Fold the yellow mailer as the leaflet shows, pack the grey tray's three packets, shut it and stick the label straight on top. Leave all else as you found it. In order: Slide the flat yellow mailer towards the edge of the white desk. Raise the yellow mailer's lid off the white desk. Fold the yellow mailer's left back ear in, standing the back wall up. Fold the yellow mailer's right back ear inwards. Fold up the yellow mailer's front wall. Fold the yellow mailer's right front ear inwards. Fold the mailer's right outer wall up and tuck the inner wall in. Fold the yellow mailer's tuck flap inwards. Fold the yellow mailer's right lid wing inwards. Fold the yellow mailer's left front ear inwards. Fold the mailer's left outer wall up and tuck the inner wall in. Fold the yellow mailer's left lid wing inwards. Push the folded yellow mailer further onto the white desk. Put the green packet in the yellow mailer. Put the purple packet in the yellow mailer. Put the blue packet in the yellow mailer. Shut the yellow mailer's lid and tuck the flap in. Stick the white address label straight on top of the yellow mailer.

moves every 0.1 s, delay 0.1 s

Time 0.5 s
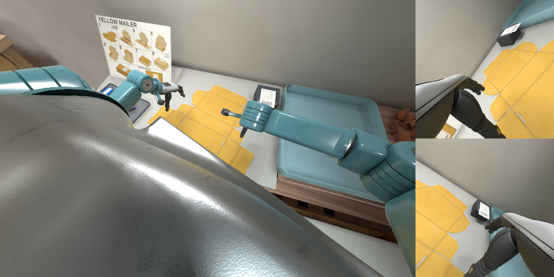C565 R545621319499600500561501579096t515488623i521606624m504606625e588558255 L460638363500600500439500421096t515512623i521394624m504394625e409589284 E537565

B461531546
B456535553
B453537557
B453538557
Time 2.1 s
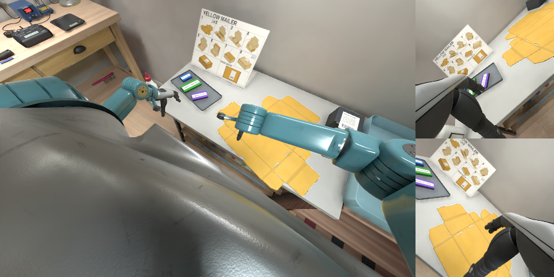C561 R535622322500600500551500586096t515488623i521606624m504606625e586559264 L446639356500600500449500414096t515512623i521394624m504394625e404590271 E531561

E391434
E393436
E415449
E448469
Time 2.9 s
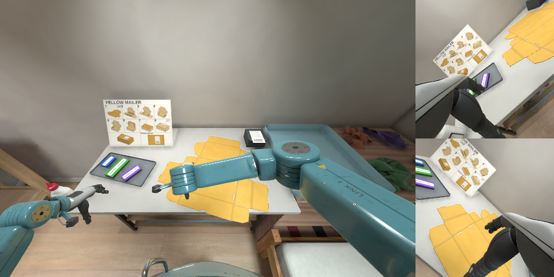C543 R482630320500600500500500600096t515488623i521606624m504606625e555567296 L388647304500600500500500400096t515512623i521394624m504394625e396598209 E500542

hold
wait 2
R499501498499500500500
R497504494496500502500
R494507489492500505500
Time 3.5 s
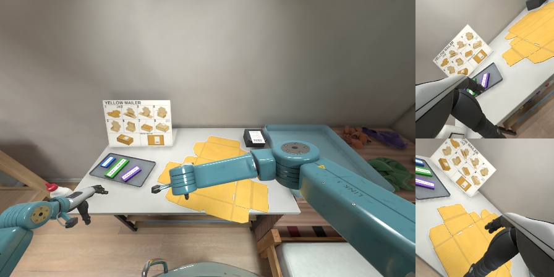C542 R482630320500600499500501600096t515488623i521606624m504606625e554567296 L388647304500600500500500400096t515512623i521394624m504394625e396598209 E500542

R492510484488500507500e504505498
R488512479485499509500e505506498
R485511473481500513500e507509497
R481509467478501516500e509512496
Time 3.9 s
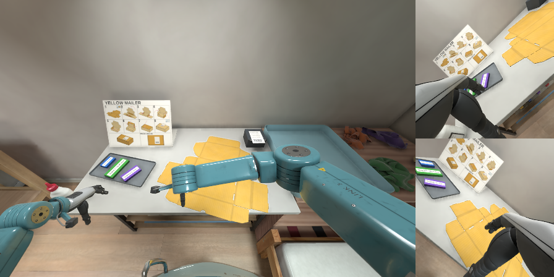C542 R477635312488597480498520598096t515488623i521606624m504606625e557571295 L388647304500600500500500400096t515512623i521394624m504394625e396598209 E500542

R477505464475502519500e509514494
R474499463472504522500e510515493
R471489464469507525500e512516492
R469479468467510528500e513517491
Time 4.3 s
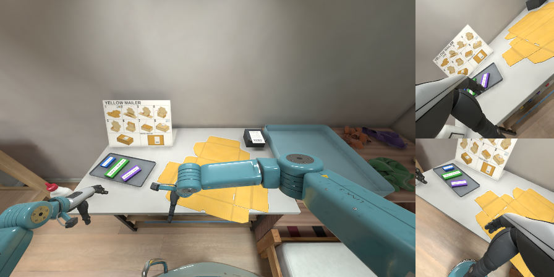C542 R468636297465580451492549587096t515488623i521606624m504606625e559575293 L388647304500600500500500400096t515512623i521394624m504394625e396598209 E500542

R469469477466514531500e514519489
R471460490465518533500e515520487
R476454506465523534500e516520485
R485451524464528534500e517520484
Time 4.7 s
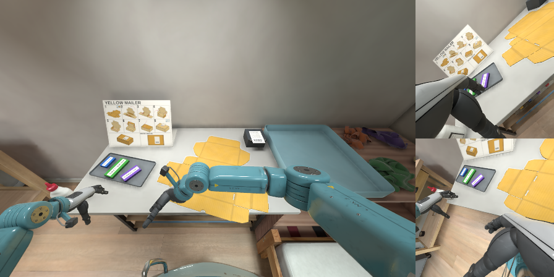C542 R453621286429527435477579557096t515488623i521606624m504606625e565583289 L388647304500600500500500400096t515512623i521394624m504394625e396598209 E500542

R497452544463533534500e518520482
R512457563462538533500e518520481
R529466580461542531500e518518480
R548478591458545529500
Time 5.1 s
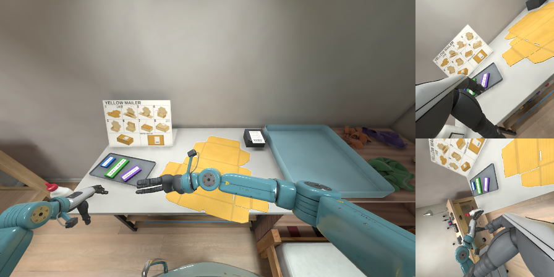C542 R452596310412454488453584525096t515488623i521606624m504606625e574592280 L388647304500600500500500400096t515512623i521394624m504394625e396598209 E500542

R568488596455548530500
R585495592453548533500e517510484
R597500583452547537500e516507487
R604501569452545543500e515503491
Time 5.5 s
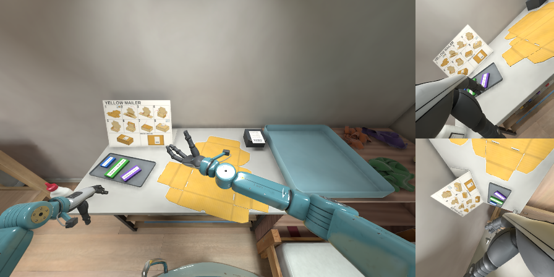C542 R479591347450442564432572513096t515488623i521606624m504606625e579596275 L388647304500600500500500400096t515512623i521394624m504394625e396598209 E500542

R604499551454543550500e514499495
R596497533458541555500e513497498
R584495516463538557500e512495500
R571492503468535556500e511494501
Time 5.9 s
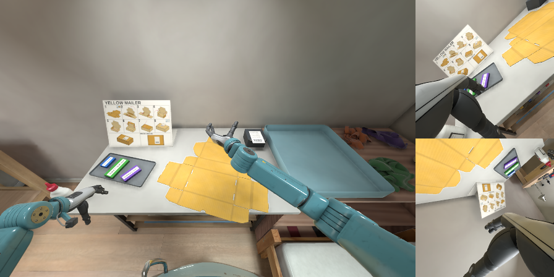C542 R529594372536505593408520534096t515488623i521606624m504606625e587595273 L388647304500600500500500400096t515512623i521394624m504394625e396598209 E500542

R559491492472533553500e511494501
R548493484475531549500e510494501
R540494479477529543500e509495500
R533496477478526537500e508495500
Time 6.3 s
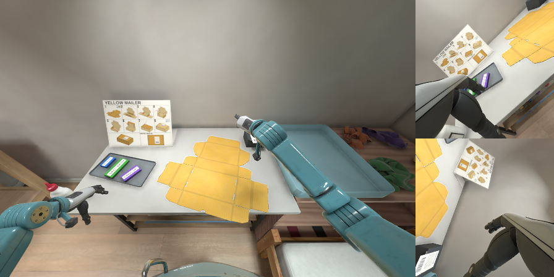C542 R551594368545564562430482569096t515488623i521606624m504606625e591593273 L388647304500600500500500400096t515512623i521394624m504394625e396598209 E500542

R528498475480523530500e508496499
R524499475482521524500e507497499
R521500475483518520500e506498499
R517499477485515516500e505498499
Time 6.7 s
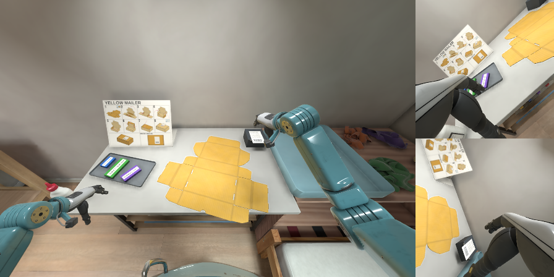C542 R563594356522594526468482593096t515488623i521606624m504606625e595592272 L388647304500600500500500400096t515512623i521394624m504394625e396598209 E500542

R514499480487512513500
R511499484489509510500
R508500487492507507500
R506500491494505504500
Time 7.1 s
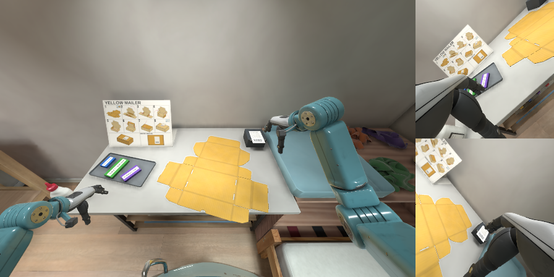C542 R569594346503600503490498599096t515488623i521606624m504606625e597591271 L388647304500600500500500400096t515512623i521394624m504394625e396598209 E500542

R503500494496503502500
hold
hold
hold
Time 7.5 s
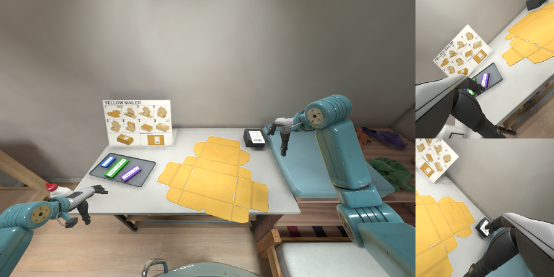C542 R570594344500600498493502600096t515488623i521606624m504606625e597591271 L388647304500600500500500400096t515512623i521394624m504394625e396598209 E500542

hold
hold
R501500501
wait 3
Rt500505501i500495501m500494500 L512489514500503500500t500495501i500505501m500506500
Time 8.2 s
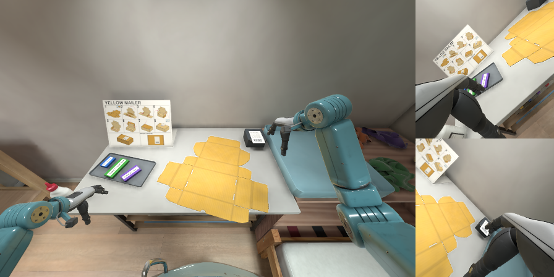C542 R570594344501600498493502600096t515488623i521606624m504606625e597591271 L388647304500600500500500400096t515512623i521394624m504394625e396598209 E500542

Rt500511501i500489501m500489500 L524478529500506500500t500489501i500511501m500511500
Rt500511501i500488501m500488500 L530473536500507500500t500489501i500512501m500512500
Rt500512500i500488500m500488500 L530473535500507500500t500488500i500512500m500512500
Rt500504500i500498500m500499500 L530473534500507500500t500496500i500502500m500501500
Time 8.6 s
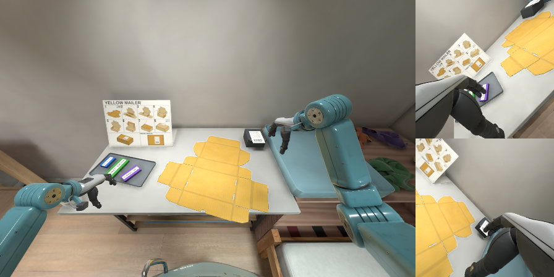C542 R570594344501600498493502600077t515500624i521592626m504593625e597591271 L399637317500600500491500400077t515500624i521408626m504407625e394599222 E500542

Rt500516501i500491501m500495500 L529473534500507500500t500484501i500509501m500505500
Rt500503500i500497500m500496500 L529473535500508499500t500497500i500503500m500504500
Rt500510500i500494500 L530474536500508499500t500490500i500506500
Rt500497499i500503499m500499500 L530474535500507500500t500503499i500497499m500501500
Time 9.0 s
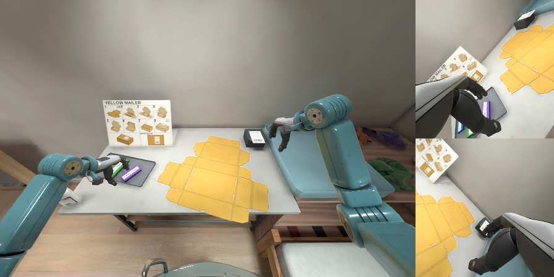C542 R570594344501600498493502600063t515509625i521586626m504588625e597591271 L412625332500600499480499402062t515490625i521414626m504412625e394597241 E500542

Ri500502500m500499500 L530473534500507500500i500498500m500501500
L530473534500507500500t500505500
L530473535500507500500
Rt500499500 L529473535500507500500t500501500
